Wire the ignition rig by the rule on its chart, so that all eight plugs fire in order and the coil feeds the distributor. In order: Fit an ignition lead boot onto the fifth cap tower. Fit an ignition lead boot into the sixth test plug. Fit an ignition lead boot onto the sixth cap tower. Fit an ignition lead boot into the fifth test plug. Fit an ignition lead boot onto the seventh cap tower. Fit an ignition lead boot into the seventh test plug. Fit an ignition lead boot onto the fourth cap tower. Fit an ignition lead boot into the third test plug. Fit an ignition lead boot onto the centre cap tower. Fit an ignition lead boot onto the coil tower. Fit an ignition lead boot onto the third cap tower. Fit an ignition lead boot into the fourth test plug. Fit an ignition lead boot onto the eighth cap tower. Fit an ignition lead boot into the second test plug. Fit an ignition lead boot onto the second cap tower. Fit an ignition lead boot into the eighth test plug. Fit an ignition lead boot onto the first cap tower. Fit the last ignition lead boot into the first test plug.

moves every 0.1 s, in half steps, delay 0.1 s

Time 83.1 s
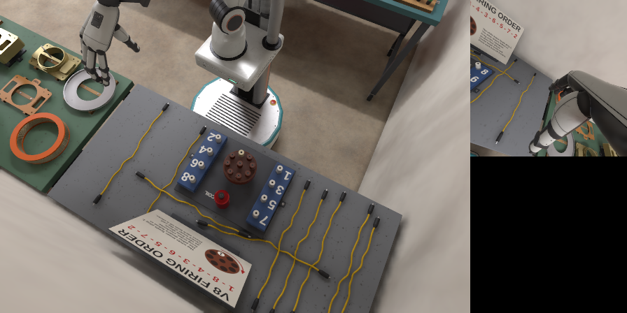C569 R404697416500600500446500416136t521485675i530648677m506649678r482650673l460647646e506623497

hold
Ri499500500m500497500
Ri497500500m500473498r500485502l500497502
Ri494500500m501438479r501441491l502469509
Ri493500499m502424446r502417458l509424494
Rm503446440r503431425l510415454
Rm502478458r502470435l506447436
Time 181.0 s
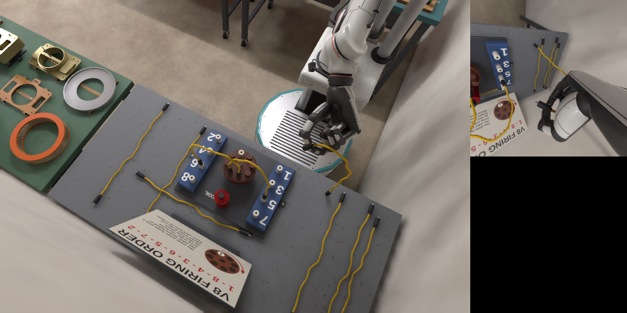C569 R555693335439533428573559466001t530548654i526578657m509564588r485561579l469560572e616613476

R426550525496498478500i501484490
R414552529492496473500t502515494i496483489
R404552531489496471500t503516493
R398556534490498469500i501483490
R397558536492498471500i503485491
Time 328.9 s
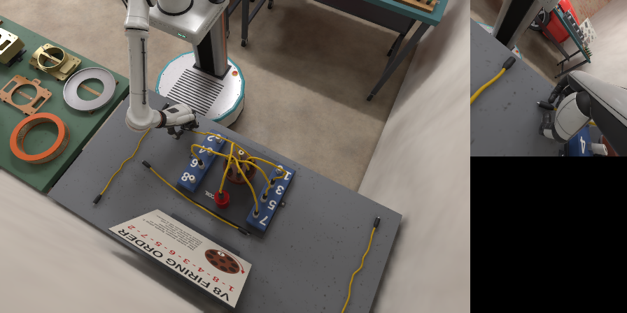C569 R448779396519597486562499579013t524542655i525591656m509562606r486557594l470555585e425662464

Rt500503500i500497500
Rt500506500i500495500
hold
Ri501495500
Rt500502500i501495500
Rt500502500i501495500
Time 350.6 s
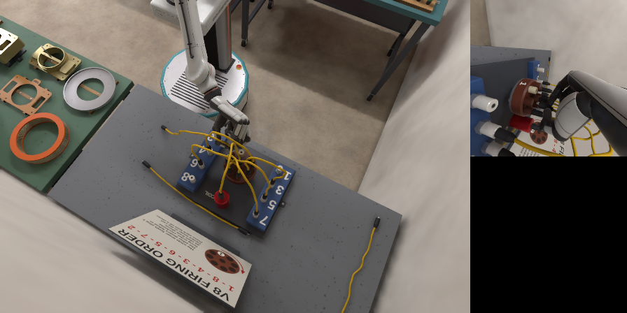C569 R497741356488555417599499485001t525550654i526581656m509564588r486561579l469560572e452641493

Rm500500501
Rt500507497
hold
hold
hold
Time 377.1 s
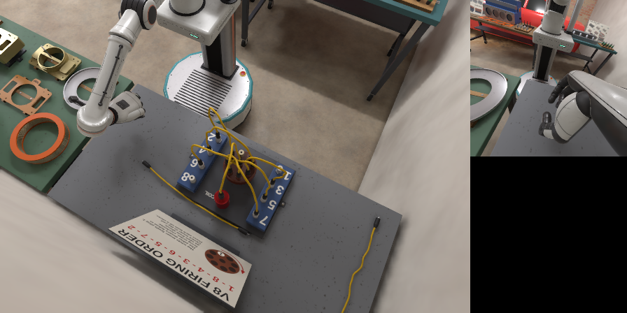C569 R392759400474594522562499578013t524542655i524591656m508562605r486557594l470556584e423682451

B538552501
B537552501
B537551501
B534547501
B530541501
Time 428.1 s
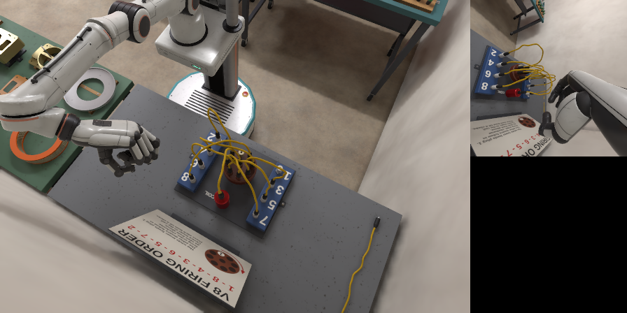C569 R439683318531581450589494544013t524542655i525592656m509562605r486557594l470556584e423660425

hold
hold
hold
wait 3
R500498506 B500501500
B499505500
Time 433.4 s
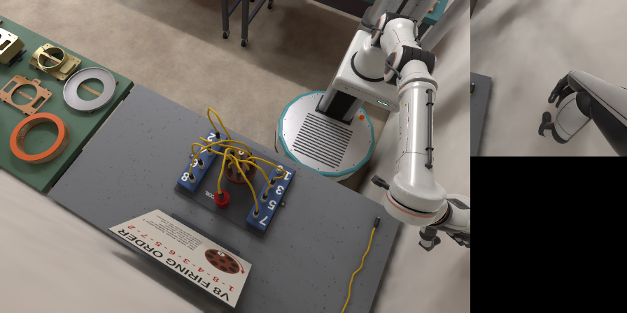C569 R632689271526585453592493538013t524542655i525592656m509562605r486557594l470556584e618654381

R489558512516528512500
R488570513520540513500
R486584512523552516500
R484596515525564517500
R478602518524570519500
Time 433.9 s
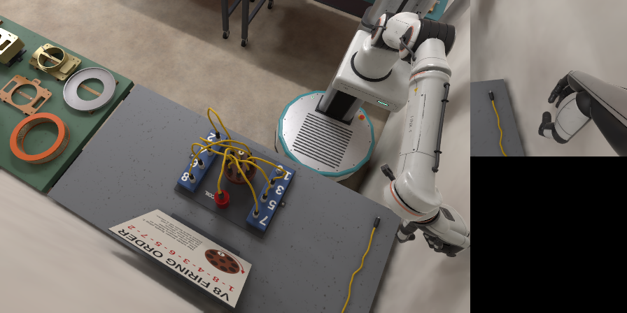C569 R628708274501594467600500502013t524542655i525592656m509562605r486557594l470556584e623642388

R471600523518572519500
R467598527512570519500
R466598534505570518500
R469598537498570517500
R478600539495568512500
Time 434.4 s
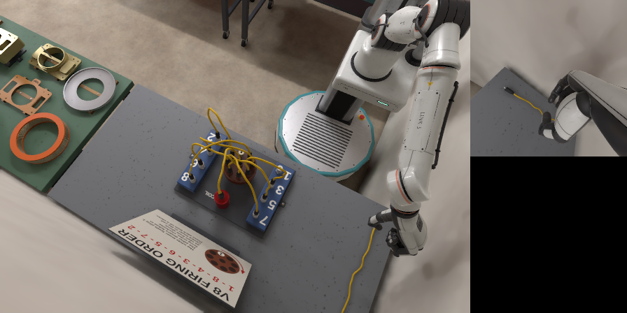C569 R618738282472596493578519440013t524542655i525592656m509562605r486557594l470556584e629633396

R491606540496568502500
R511602526509552487500
R530592509527530468500
R541566497533508457500
R546534494530490455500
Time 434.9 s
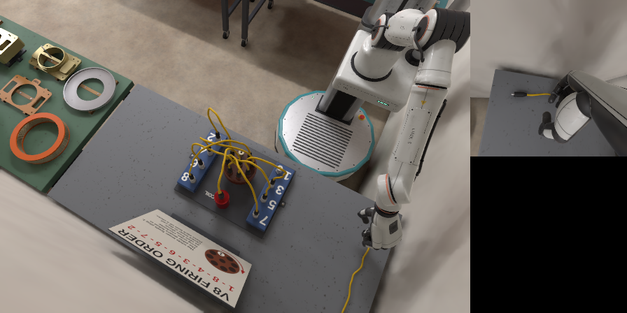C569 R622766290489597522547525415013t524542655i525592656m509562605r486557594l470556584e628642387

R545504495523476454500
R540490498516468453500
R529486504508460453500
R522488512502454453500
R512518519500462462500
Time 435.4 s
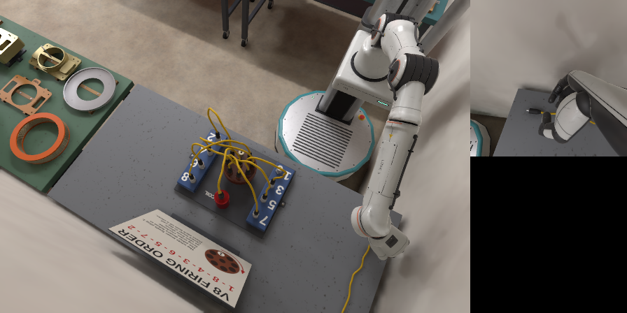C569 R633764290515592536576512436013t524542655i525592656m509562605r486557594l470556584e622660377

R508554524499478477500
R508560521499492489500
R506542514
R502520507
hold
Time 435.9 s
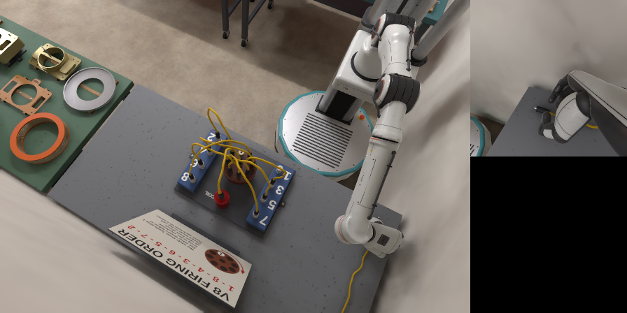C569 R636775294523590538586500448013t524542655i525592656m509562605r486557594l470556584e618675372

hold
hold
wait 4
R503508503501496499500
R504518504504490498500
R506526505504490498500
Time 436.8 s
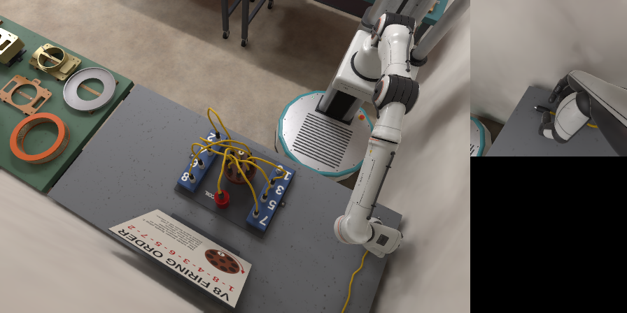C569 R636777294523589539587500450013t524542655i525592656m509562605r486557594l470556584e618680370

R506524505501494499500
R505520507501496499500
R503512506
hold
R500502503
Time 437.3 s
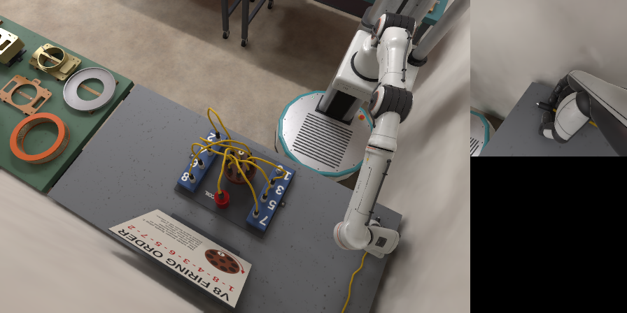C569 R637782295522588542589500454013t525542654i525591656m509562605r486557594l470556584e618685369

Rt500502500i500498500
Rt500504500i500496500
hold
Rt499503501i500496501
Ri500496501
Rt499502500i500496500
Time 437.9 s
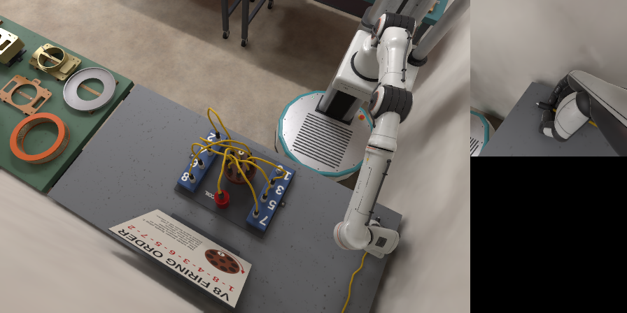C569 R637782295521588542589500454008t525545654i525587656m509562605r486557594l470556584e618686369

Rt499503500i500495500
Rt499504500i500495500
hold
Rt500502499i501498499
Rt501507496i502492495m500500496r500501497l500500497
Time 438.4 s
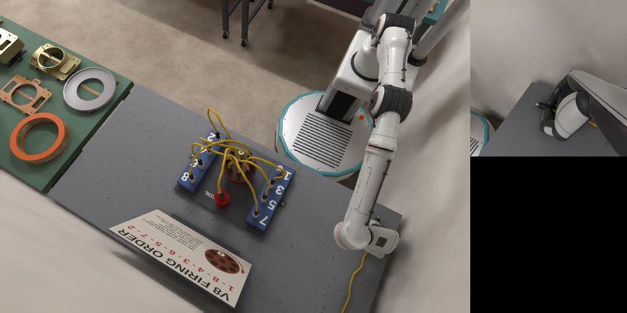C569 R637782295521588542589500454002t525548655i526582657m509562605r486557594l470556584e618686369

Rt501513493i503487492m500499495r500500496l501500496
Rt501514493i502486492r500500496l501501496
Rt501515494i502486493m500500495r500500496l501501496
Rm500500495r500500496
Rr500501496l500501497
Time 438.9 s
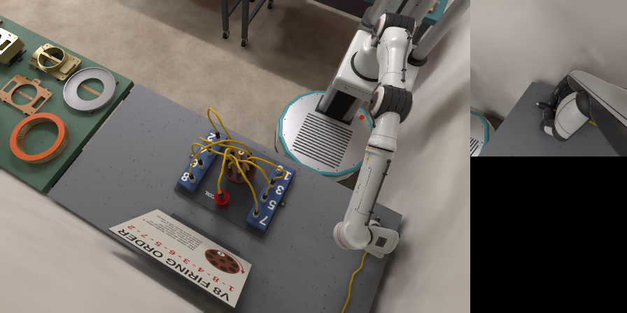C569 R637783295522588542589500454000t525550653i526581655m509561598r486557588l470557579e618686369

Rm500500496r500501496l500501497
R500496503m500500496r500501496l500501497
R500486503
R497470503501504501500t501512495i502487494m500501497r499501497l500501497
R490448505507518507500t501508497i502491496m500501497r499501497
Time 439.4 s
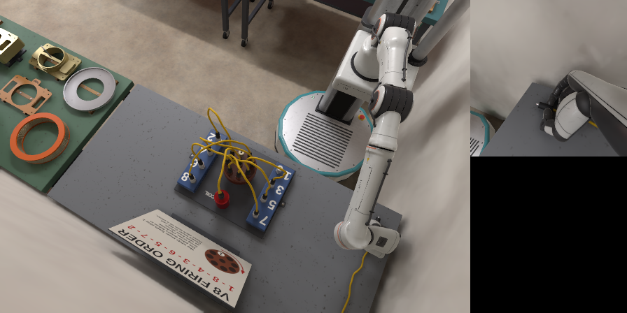C569 R637780295522588542588501453000t525550654i526581656m509561592r486558582l469558574e618683370

R485434508515534511500t501505498i501494497m500501497l500501498
R475434515521552516500t501506498i501493497m500502498r500502498l500501499
R464444524525562523500t501509496i502491495
R449438541521550536500t501511495i502489494r500502499
R440426554518528549500t501513494i502488493
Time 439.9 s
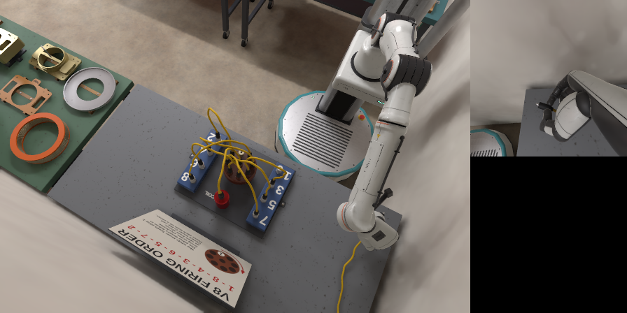C569 R629764301525584549557528422002t525550654i526581656m509564589r486561579l469560572e619655380

R436410550515494555500t502514494i502487493
R432402536515460557500t503515494i503486493
R429396516512460555500i503485493
R428392505505476551500
R423392495490468537500
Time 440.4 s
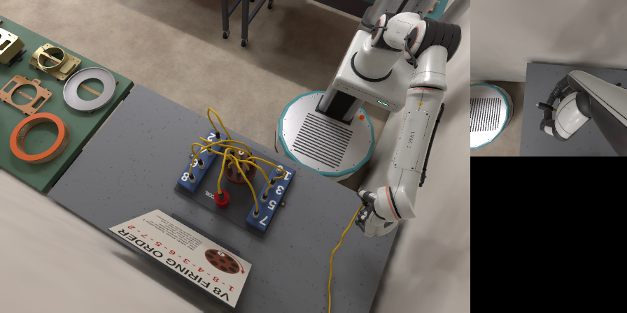C569 R607738309476579556546560435001t525550654i527580656m509564589r486561579l469560572e627640389

R422394488477446522500
R421394485472432515500
R429398486475428515500
R433400488478430518500
R436398490478432521500i502486492
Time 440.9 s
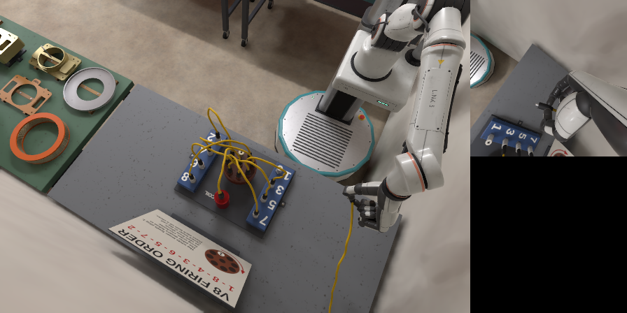C569 R587713302444582515568556453001t525550654i527580656m509564589r486561579l469560572e627630400

R442392496477432525500
R450388501477434528500t503515493i503485492
R459388509479438532500t502512495i502488494
R468386517476442535500t502511496i502490495
R482390535473452535500t502507497i500493496m500500499
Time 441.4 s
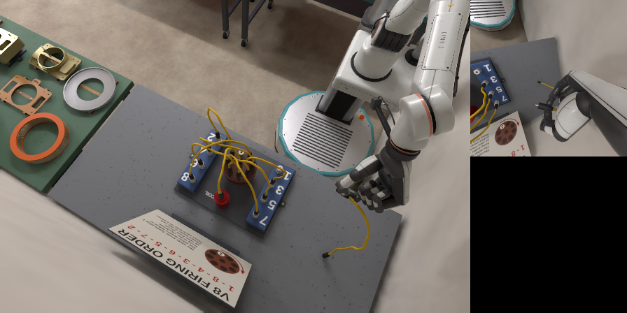C569 R572679298434559453571569487001t524550654i526580656m509564589r486561579l469560572e631616424

R495398550472462531500
R507422566470476524500
R519456580471494511500i501493497m500500501
R528480591472506501500t503509496i502491496
R531504588474516493500t503511495i502489494
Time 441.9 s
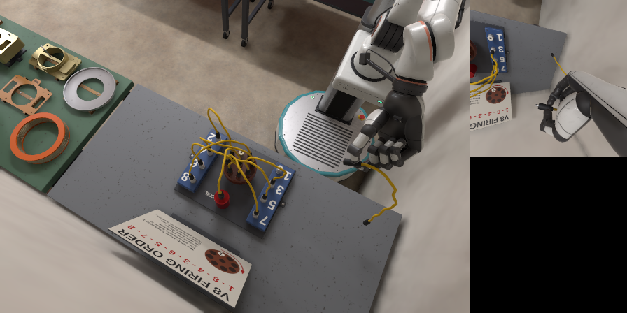C569 R575660316435530430561576477002t524550654i526581657m509564589r486561579l469560572e645610457

R529528581478522483500t503513495i502488494
R523536561485520481500t503514494i502486493
R512526538492514488500t503516493i503485492
R505514515497508492500
R502504504500502497500t504515493i503486492
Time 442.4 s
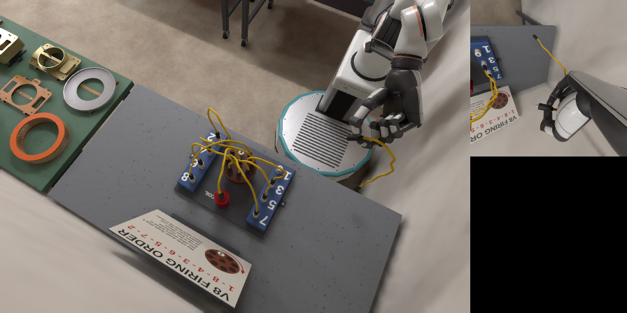C569 R580667330429529436564565458001t524550654i526580657m509564589r486561579l469560572e653613472

Rt504513494i503487493
Rt503510496i501490495m500500499
Rt503512495i501489494
hold
Rt503508497i502492496
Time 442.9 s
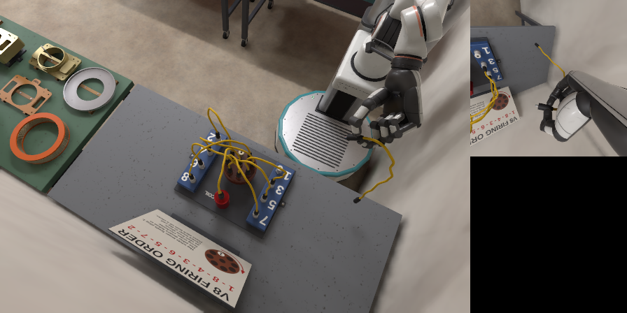C569 R580667330429529436564565458001t525550654i526580657m509564588r486561579l469560572e653613472

R500500500499500499500
hold
hold
Rt502507497i500493496
Rm500500501
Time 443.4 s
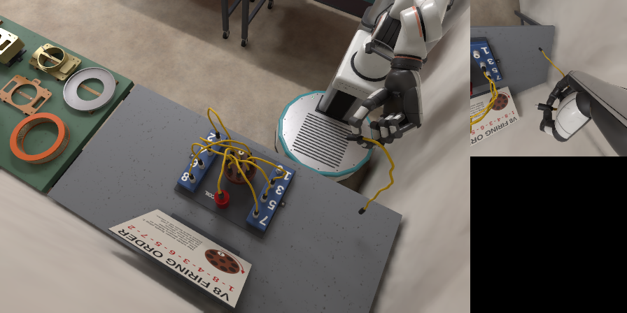C569 R580667330429529436564564458001t525550654i526581657m509564588r486561579l469560572e653613472

hold
Rt503509497i502492496
Rt502508497 B500498500
Rt503509496i502491495 B500491500
Rt502508497i501493496 B500484500
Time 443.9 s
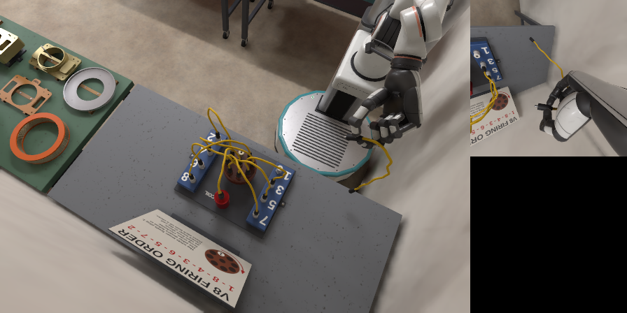C569 R579667330429529436564564458001t525549654i526580656m509564589r486561579l469560572e652613473

B499486500
Rt502510496i501491496
Rt502509496i501492496
Rt502507497i501493497
Ri501494497
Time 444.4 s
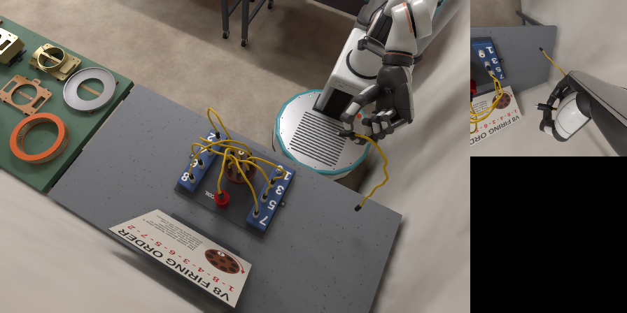C569 R576667332429529436564564458001t525549654i526580656m509564589r486561579l469560572e649613475

Rt502509496i501492496
Rt502507497i501494497
Rt502509496i501492496
Rt502507497i501494497
Rt502509496i501492496
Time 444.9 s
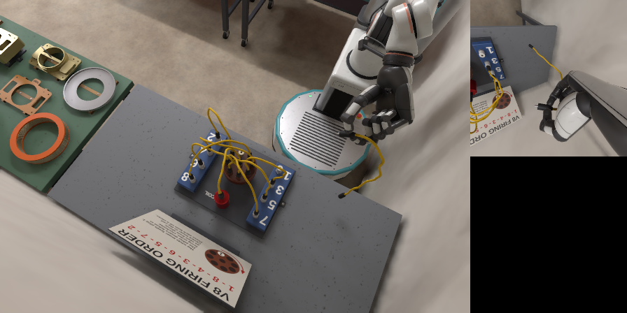C569 R575667332429529436564564458002t525549654i526581656m509564589r486561579l469560572e649613475

Rt502507497i501494497
Rt502508497i501493497
Rt502507497
Rt502508497
Rt502507497
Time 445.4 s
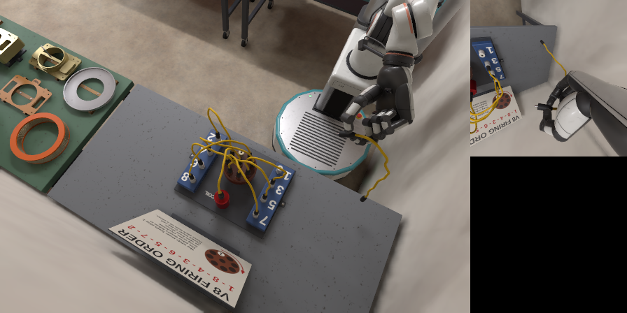C569 R575667332429529436564564458002t525549654i526581657m509564589r486561579l469560572e649613475

Rt502508497
Rt502507497
Rt502508497
Rt502507497
Rt502508497
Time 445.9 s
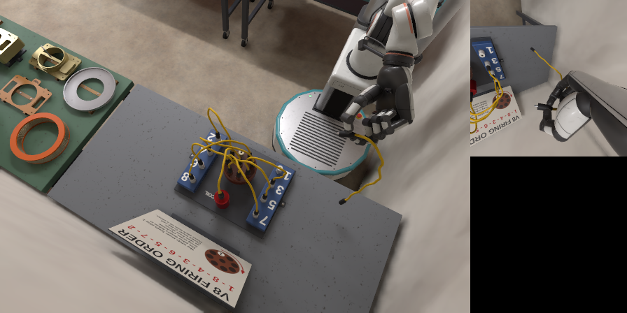C569 R575667332429529436564564458002t526549654i526581657m509564589r486561579l469560572e649613475

Rt502507497
Rt502508497
Rt502507497
Rt502508497
Rt502507497
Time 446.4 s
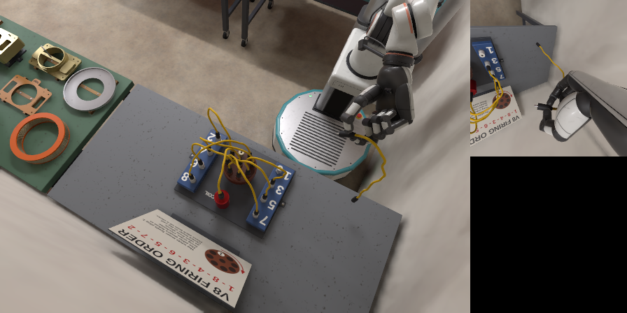C569 R575667332429529436564564458002t526549654i526581657m509564589r486561579l469560572e649613475

Rt502508497
Rt501507497
Rt501508497
Rt501507497
Rt502508497
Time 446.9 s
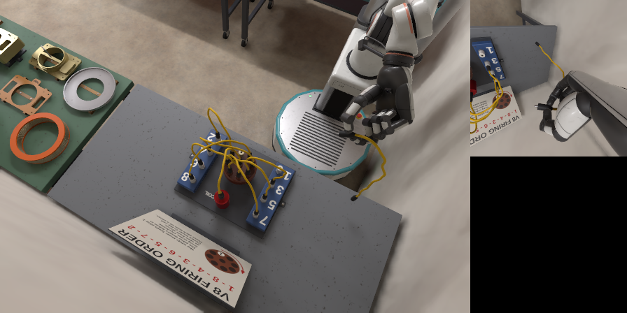C569 R575667332429529436564564458002t525549654i526581657m509564589r486561579l469560572e649613475

Rt502507497
hold
Rt502508497
hold
R499498501503500500500
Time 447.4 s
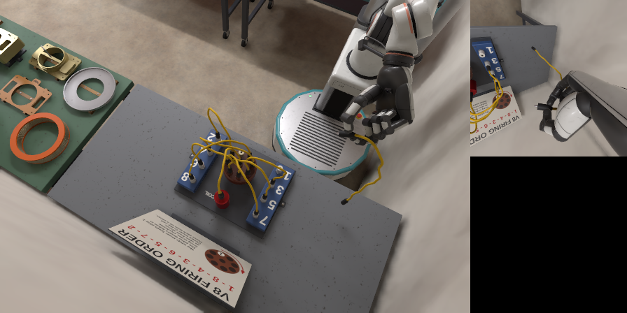C569 R575667332429529436564564458002t526550654i526581657m509564589r486561579l469560572e649613475

R499496501508500500500t501507497
R497496503513492509500t502508497
R495498506514478521500t502510496i502491495
R493516507502488510500t502512495i502489494
R493538505485510487500t502513494i502487493
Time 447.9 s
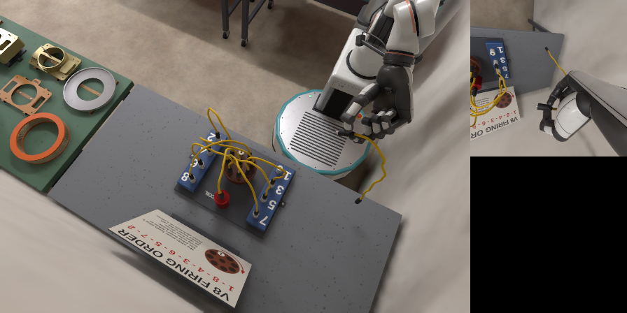C569 R575668333432528432562572468001t526550654i526580656m509564589r486561579l469560572e649612474

R488572508485516481500t502512495i502489495
R480600517494508489500t502513494i502488494
R468606523497500492500t503515493i503487493
R459590527498494490500t503516492i503485492
R445574534498490485500
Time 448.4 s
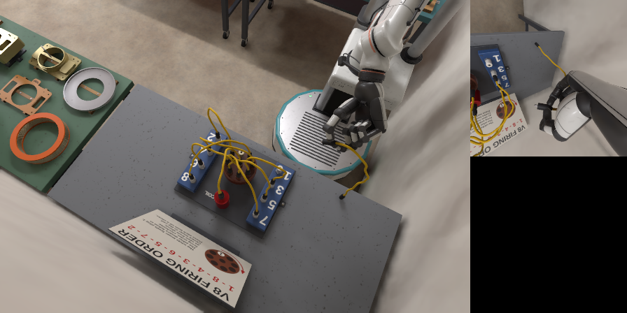C569 R568692337432532434568561460001t526550654i527580656m509564589r486561579l469560572e648611468

R429560536495486479500t502514493i502487493
R415552536492482476500t501512494i502489494
R411548538490482475500t501514493i502487493
R410546540492482473500t502516492i503486492
R413546539492482473500
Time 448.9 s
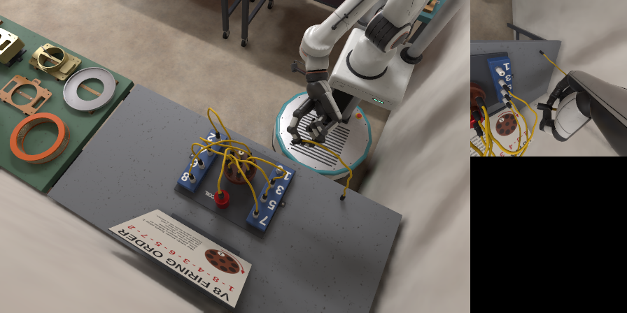C569 R550705345450540423584543467001t526550654i526580656m509564589r486561579l469560572e634610453

R415548536492484476500
R418548536492484476500
R421546536492484476500
R422546538493484478500
R424548536493484478500
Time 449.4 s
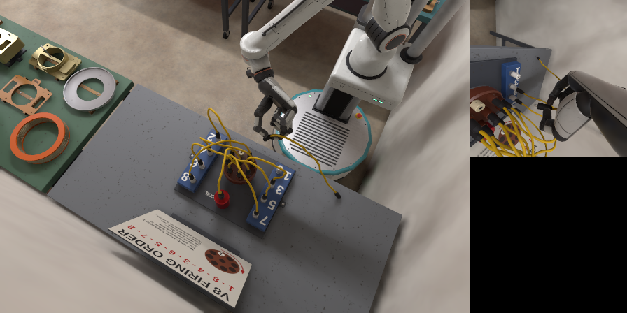C569 R528717355474542413596519480001t526550655i527580656m509564589r486561579l469560572e599621442

R426554530495486479500
R430558526496488480500
R437562518495490485500
R448566504497494492500
R463560490500498494500
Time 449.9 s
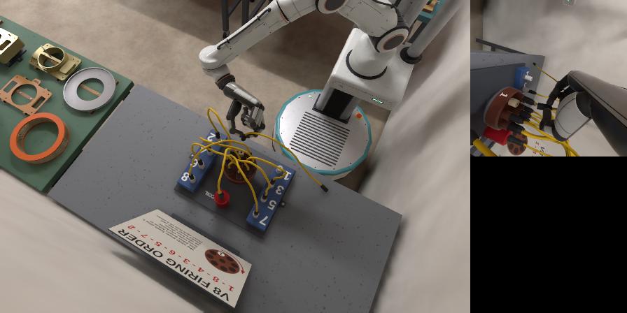C569 R510732362493540409600500493001t526550655i527580656m509564589r486561579l469560572e569646440

R482540481501500499500
R496520483
R502506491
Rt502515493i501488494
R503496500t501510495i500492497m500500499
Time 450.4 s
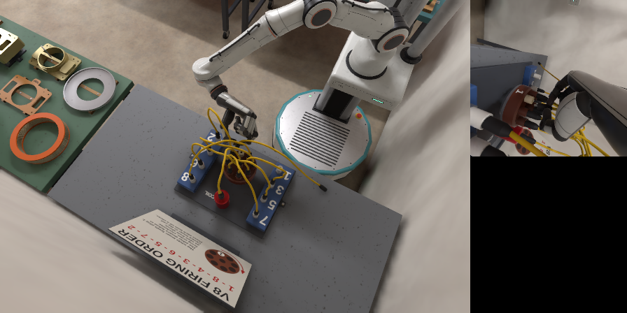C569 R505740358494540409600499493001t526550655i527580656m509564589r486561579l469560572e563657438

Rt501507496i500495498
Ri501495498
hold
R506498500m500500501
hold
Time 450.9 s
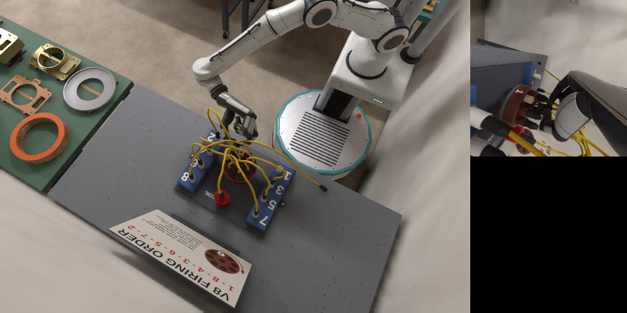C569 R506740358494541409600499493001t526550654i526580656m509564588r486561579l469560572e563657438

hold
R504498501
hold
hold
hold
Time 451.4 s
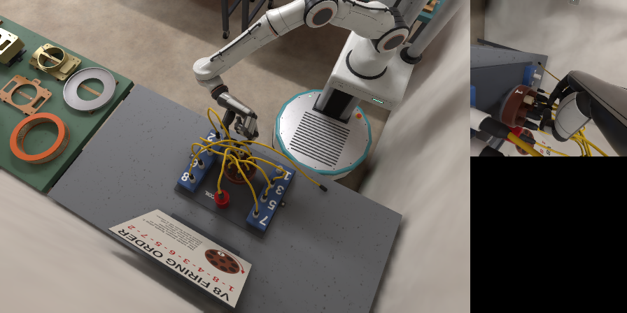C569 R506740358494541409600499493001t526550654i526581656m509564589r486561579l469560572e563657438

hold
hold
hold
hold
hold
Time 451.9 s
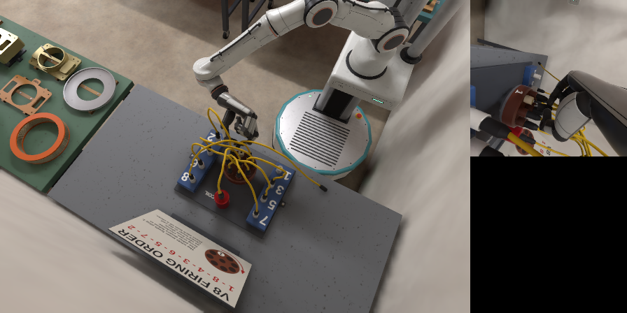C569 R506740358494541409600499493001t526550654i526581656m509564589r486561579l469560572e563657438

hold
hold
hold
hold
hold
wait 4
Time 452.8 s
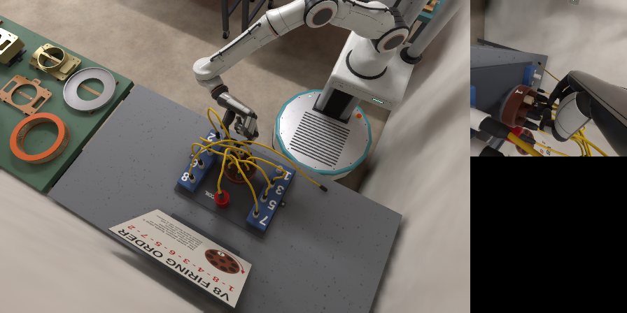C569 R506740358494541409600499493001t526550654i526581656m509564589r486561579l469560572e563657438

hold
hold
hold
hold
hold
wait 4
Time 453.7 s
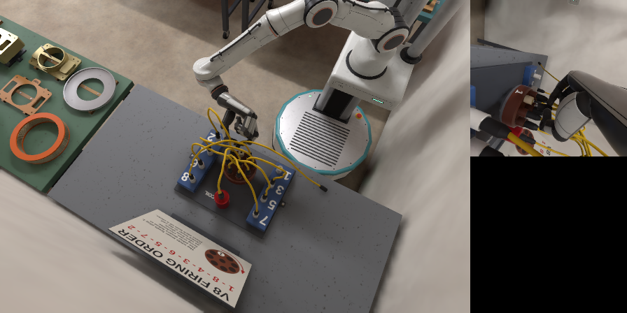C569 R506740358494541409600499493001t526550654i526581656m509564589r486561579l469560572e563657438

hold
hold
R510500498
R518502495
R521506492
R519510491
